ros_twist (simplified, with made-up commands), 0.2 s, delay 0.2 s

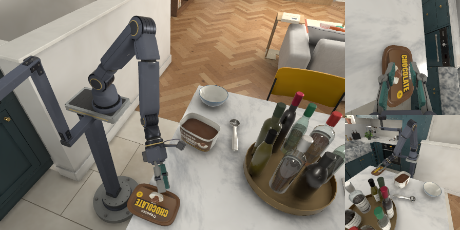R 501 -277 61, 47 -61 -63, -3 -73 69, 33. Camera 657 -636 746, -25 69 -68, 94 35 2

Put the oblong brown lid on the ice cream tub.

twist: {linear: {x: -0.089, y: 0.054, z: -0.011}, angular: {x: -0.74, y: -0.12, z: -0.06}}
gripper: {position: 0.033}
